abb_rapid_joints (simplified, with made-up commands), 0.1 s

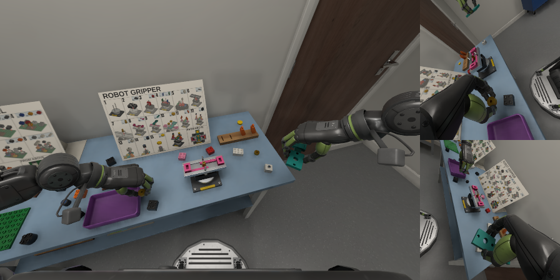R joints 86 86 -77 129 106 -62 -18, 352 -257 1042, 1 0 -100, 53 85 0, 34, tips 14 23 124, 22 72 125, 6 72 125, -10 43 56, -22 42 50. L joints 58 88 -78 136 89 -41 -25, 296 230 915, 1 0 -100, -40 92 0, 15, tips 14 -33 123, 24 -62 125, 5 -63 125, -10 -43 56, -22 -42 51. Torso joints 437. Base. Head 0 49. Camera 99 -1 1403, 66 0 -75, 0 -100 0
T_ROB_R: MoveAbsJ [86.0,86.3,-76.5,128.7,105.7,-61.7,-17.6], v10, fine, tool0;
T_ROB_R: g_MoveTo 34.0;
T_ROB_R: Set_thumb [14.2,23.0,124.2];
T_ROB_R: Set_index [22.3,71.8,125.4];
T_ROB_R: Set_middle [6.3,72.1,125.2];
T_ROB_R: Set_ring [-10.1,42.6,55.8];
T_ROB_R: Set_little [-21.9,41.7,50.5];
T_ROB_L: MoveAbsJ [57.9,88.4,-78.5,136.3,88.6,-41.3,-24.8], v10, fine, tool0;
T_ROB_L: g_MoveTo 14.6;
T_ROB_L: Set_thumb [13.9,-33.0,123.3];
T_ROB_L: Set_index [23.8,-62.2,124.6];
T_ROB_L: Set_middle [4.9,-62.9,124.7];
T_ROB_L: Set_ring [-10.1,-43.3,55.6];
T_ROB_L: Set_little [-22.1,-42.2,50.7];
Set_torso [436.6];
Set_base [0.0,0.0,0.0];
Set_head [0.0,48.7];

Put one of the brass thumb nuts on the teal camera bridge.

T_ROB_R: MoveAbsJ [85.9,85.1,-76.5,128.6,105.5,-61.6,-17.6], v50, fine, tool0;
T_ROB_R: g_MoveTo 19.1;
T_ROB_R: Set_thumb [17.5,54.0,113.6];
T_ROB_R: Set_index [21.4,54.2,120.8];
T_ROB_R: Set_middle [5.4,56.6,120.0];
T_ROB_R: Set_ring [-10.5,42.1,56.4];
T_ROB_R: Set_little [-21.4,41.3,51.3];
T_ROB_L: g_MoveTo 0.0;
T_ROB_L: Set_thumb [17.6,-60.3,112.1];
T_ROB_L: Set_index [21.2,-47.5,118.9];
T_ROB_L: Set_middle [5.1,-48.6,118.5];
T_ROB_L: Set_ring [-10.4,-42.6,55.8];
T_ROB_L: Set_little [-21.8,-42.3,50.8];
Set_base [-0.1,0.1,0.0];
Set_head [-0.1,48.7];
